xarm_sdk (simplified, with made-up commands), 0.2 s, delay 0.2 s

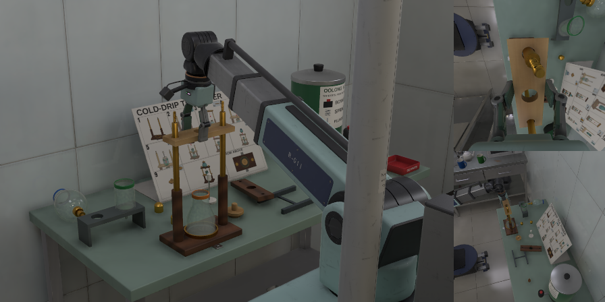R 705 -107 309, 12 0 -99, 99 2 12, 56. Base. Camera -512 799 791, 72 -60 -33, -64 -77 0
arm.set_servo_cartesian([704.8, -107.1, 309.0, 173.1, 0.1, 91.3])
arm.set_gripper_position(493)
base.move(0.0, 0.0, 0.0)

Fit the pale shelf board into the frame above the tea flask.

arm.set_servo_cartesian([704.9, -106.9, 245.3, 171.6, 0.2, 91.3])
arm.set_gripper_position(407)
